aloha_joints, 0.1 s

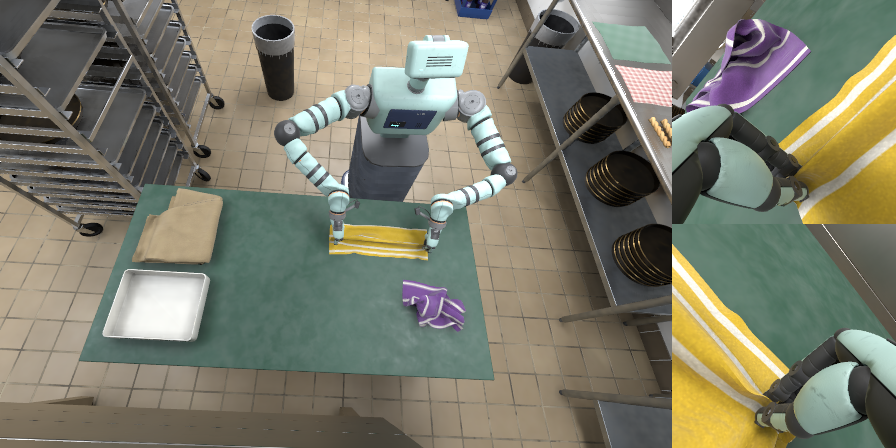R joints 82 77 -89 111 62 -58 91, 557 -284 22, 0 -1 -100, 100 -3 0, 0, tips 14 29 106, 18 41 105, 3 42 106. L joints 78 42 -70 97 65 -86 98, 588 74 22, 0 0 -100, -100 5 0, 0, tips 12 -32 105, 18 -42 106, 5 -42 105. Torso joints 184. Base. Camera 1022 -376 1147, -43 7 -90, 2 100 7
[1.356, 0.737, -1.220, 1.687, 1.138, -1.501, 1.719, 0.00, 0.012, -0.032, 0.105, 0.018, -0.042, 0.106, 0.005, -0.042, 0.105, 1.433, 1.349, -1.545, 1.929, 1.077, -1.010, 1.593, 0.00, 0.014, 0.029, 0.106, 0.018, 0.041, 0.105, 0.003, 0.042, 0.106, 0.184, 0.000, 0.000, 0.000]

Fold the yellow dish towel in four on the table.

[1.380, 0.764, -1.204, 1.733, 1.189, -1.548, 1.741, 0.00, 0.015, -0.056, 0.095, 0.016, -0.028, 0.099, 0.004, -0.036, 0.102, 1.464, 1.388, -1.535, 1.972, 1.128, -1.040, 1.582, 0.00, 0.015, 0.054, 0.096, 0.016, 0.027, 0.099, 0.004, 0.035, 0.102, 0.184, 0.000, 0.000, 0.000]
